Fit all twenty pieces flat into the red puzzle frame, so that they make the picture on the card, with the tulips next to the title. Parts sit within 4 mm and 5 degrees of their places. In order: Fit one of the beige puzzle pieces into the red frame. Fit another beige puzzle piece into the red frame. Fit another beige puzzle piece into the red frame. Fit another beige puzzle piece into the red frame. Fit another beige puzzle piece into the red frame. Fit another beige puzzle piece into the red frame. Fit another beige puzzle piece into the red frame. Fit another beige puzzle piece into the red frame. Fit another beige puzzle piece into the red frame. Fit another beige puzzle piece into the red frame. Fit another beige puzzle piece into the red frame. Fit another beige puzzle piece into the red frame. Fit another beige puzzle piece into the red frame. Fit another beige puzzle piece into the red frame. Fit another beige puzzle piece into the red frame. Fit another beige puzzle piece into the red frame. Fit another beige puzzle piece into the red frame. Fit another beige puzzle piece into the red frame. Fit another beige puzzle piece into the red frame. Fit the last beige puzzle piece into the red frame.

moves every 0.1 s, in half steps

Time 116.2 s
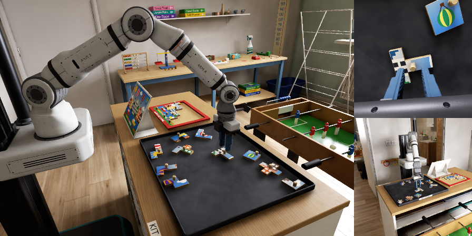C525 R540623444499600500543501410028e469504443

hold
R500508500
R500516498
R500522498
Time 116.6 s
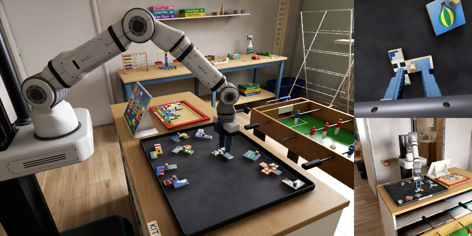C525 R540625444499600500543501410028e470505443

R500524498
R498520500
R500514500
R500506500
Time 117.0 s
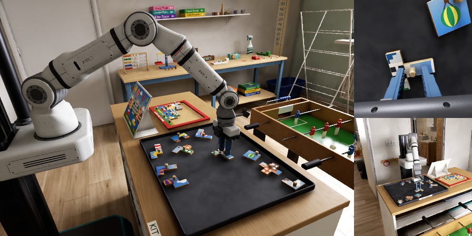C525 R540629443499600500543501410028e471507443

hold
hold
R498500500500500500472
hold
hold
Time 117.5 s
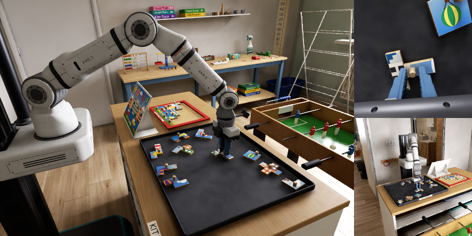C525 R540629443499600500543501410015e471508443

R500498500
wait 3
R500500500
hold
hold
R500492500
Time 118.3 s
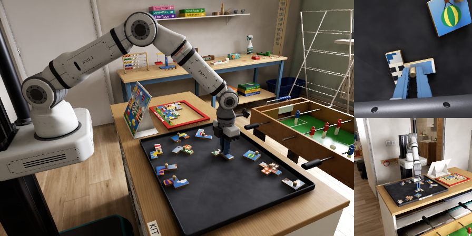C525 R540629444499600500543501410010e471508443

R500482500
R500468500
R498458502500498500500
R494454515500494500500
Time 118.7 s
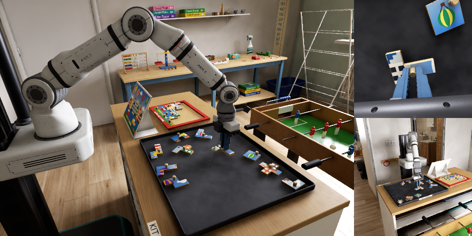C525 R540622444500600500544501410010e469504443

R488456532500490500500
R482464559500480500500
R473474584500470502500
R464488610500460502500
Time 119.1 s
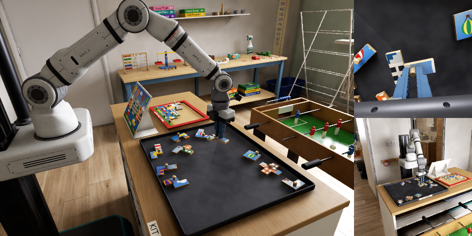C525 R536616457499600500558501418010e465498449

R460496622500456500500
R457500629500454500500
R457498631500454500500
R457498631500454500500
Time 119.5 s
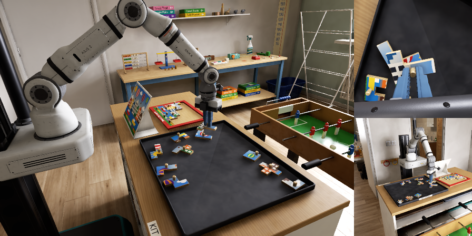C525 R527616483499600499581500441010e461495463

R457500631502452500500
R457500631502452502500
R457500631502454502500
R457500631500454500500
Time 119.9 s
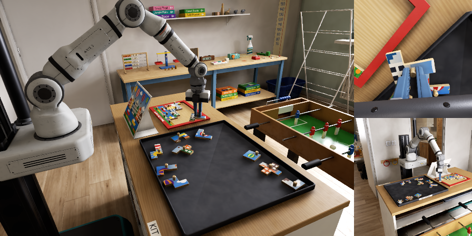C525 R518616509499600500595501470010e456495477

R457500631500454500500
R459500631500452500500
R459504631502454502500
R458510627502454500500
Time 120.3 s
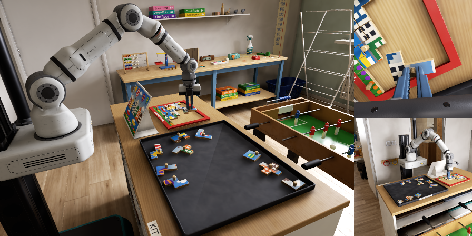C525 R510616532499600499600501499010e451499491

R459514618502458500500
R467516597500464500500
R476516574500474500500
R486512546502484500500
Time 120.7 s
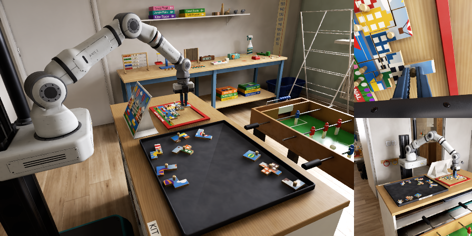C525 R503620554499600499597501526010e447506502

R493508523502492500500
hold
hold
R500500500
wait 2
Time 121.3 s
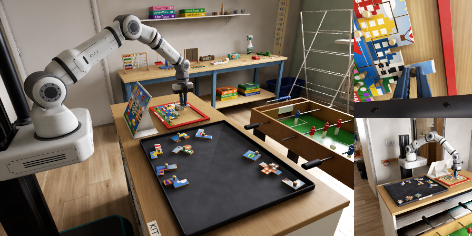C525 R502621556499600500596501528010e447508504

R500502500
R500506500
R500510500
R500510500
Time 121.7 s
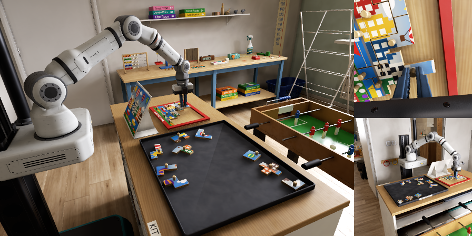C525 R502622556499600500596501528010e447509504

R500510500
R500510500
R500512500
R500512500
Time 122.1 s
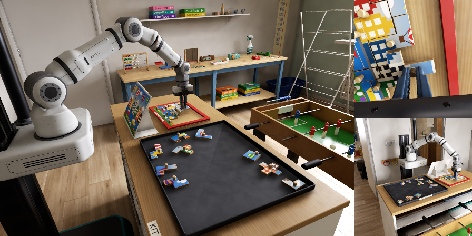C525 R502624556499600500596501528010e448510504

R500510500
R500508500
R500506500
R498506498
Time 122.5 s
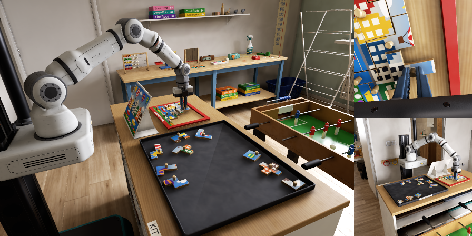C525 R503626556499600500596501528010e448512505

R498506500
R498506500
R498506500
R498508500
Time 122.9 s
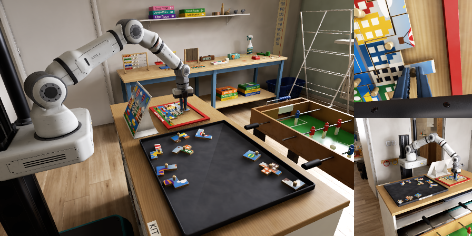C525 R502628556499600500596501528010e448512505

hold
hold
R500500500
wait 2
R500500500500498500510
R500500500500498500509
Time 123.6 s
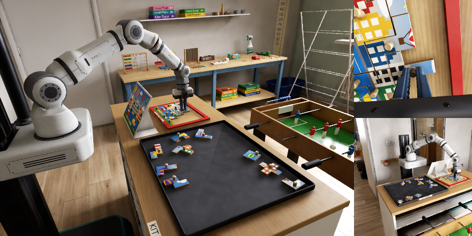C525 R502628556499600500596501529011e448513505

hold
hold
R500498500
R500492500
R500486500
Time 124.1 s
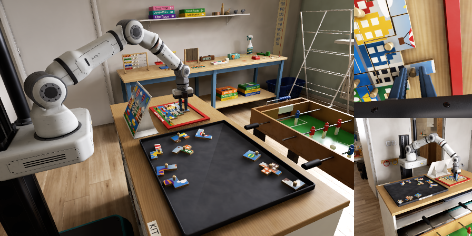C525 R502628556499600500596501529019e448513505

R500476498
R501468496
R508462483500502500500
R518464465498502500509
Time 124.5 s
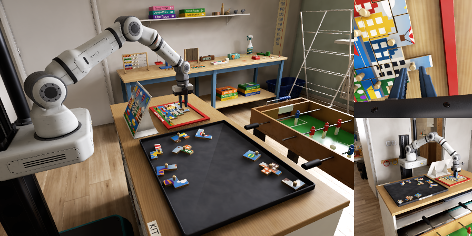C525 R502623556499600500596501529019e448509504

R532470437500502500500
R542480410500504500500
R543488385
R533496372500504500500
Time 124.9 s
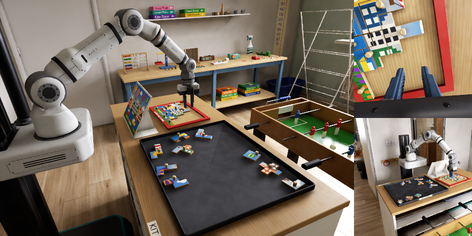C525 R509618541499600500596501526028e451502494

R517498369500506500500
R500500367498506500500
R478502370498506500500
R461506374
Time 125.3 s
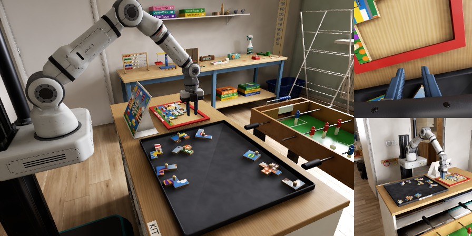C525 R512618515499600500597501523028e453494480

R444512380500506500500
R433516388
R431518408498504500500
R443516433498504500500
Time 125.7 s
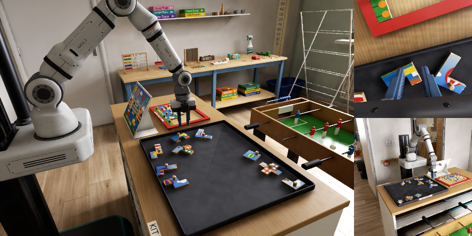C525 R499621489499600500598501519028e450485470

R462514461
R479510479
hold
R498502498
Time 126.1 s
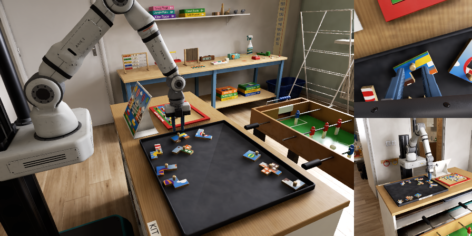C525 R494623484499600500598501518028e450483467

hold
R500500500
hold
R500504500
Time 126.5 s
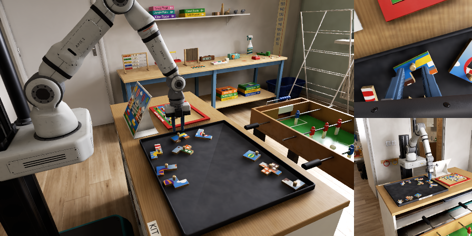C525 R494623484499600499598501518028e450483467

R500512500
R500520500
R500524500
R500522500
